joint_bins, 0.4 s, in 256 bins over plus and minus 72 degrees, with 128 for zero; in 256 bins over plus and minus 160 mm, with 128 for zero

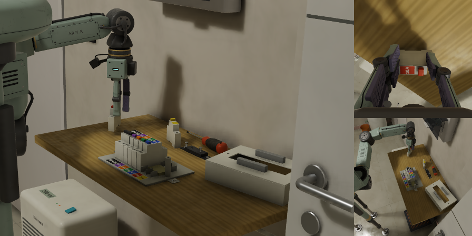R joints -55 104 80 91 -104 -100 30, 753 78 75, 0 0 -100, -92 -38 0, 43. Torso joints 618. Base. Camera -564 -897 543, 82 49 -29, 52 -85 3

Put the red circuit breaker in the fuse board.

131 137 120 124 119 119 129 68 128 128 128 128
